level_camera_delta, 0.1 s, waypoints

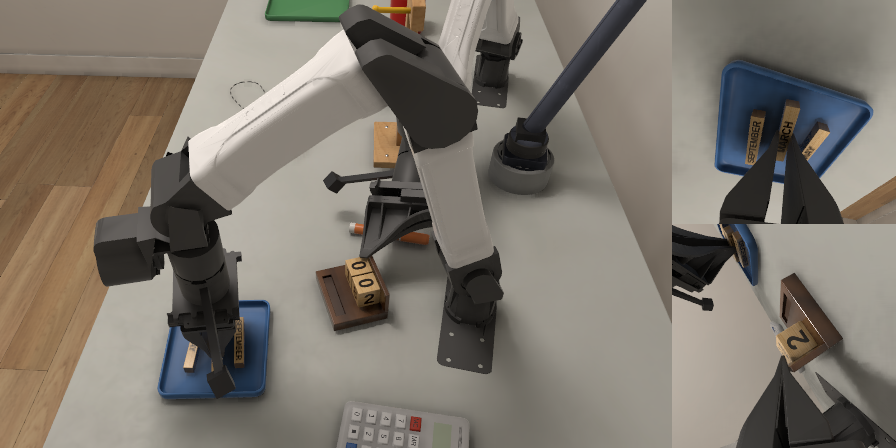R 39 598 543, -25 36 -90, 33 90 27, 0. L -152 629 403, -4 98 17, -99 -2 -14, 11. Camera 654, 0 71 70, 100 0 0

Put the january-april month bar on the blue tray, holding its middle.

R500500500502500499500 L500503500500500500498
